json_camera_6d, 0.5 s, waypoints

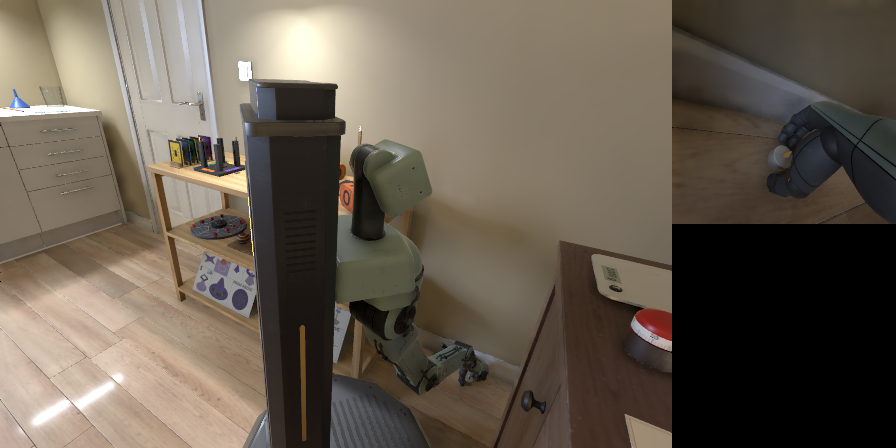R 569 665 1387, -3 91 42, 88 -17 43, 56, tips 19 19 148, 31 94 150, 8 94 150, -13 48 80. Base. Camera 1185, 3 -91 -42
{"arm": {"position": [0.569, 0.665, 1.387], "rotation": [-0.465, -0.383, 0.798, 0.885, -0.170, 0.434], "gripper": 0.056, "thumb": [0.019, 0.019, 0.148], "index": [0.031, 0.094, 0.150], "middle": [0.008, 0.094, 0.150], "ring": [-0.013, 0.048, 0.080]}, "base": [0.000, 0.000, 0.000]}

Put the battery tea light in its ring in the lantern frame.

{"arm": {"position": [0.569, 0.665, 1.387], "rotation": [-0.465, -0.383, 0.798, 0.885, -0.174, 0.432], "gripper": 0.044, "thumb": [0.019, 0.025, 0.149], "index": [0.031, 0.086, 0.150], "middle": [0.008, 0.087, 0.150], "ring": [-0.013, 0.048, 0.080]}, "base": [0.000, 0.000, 0.000]}
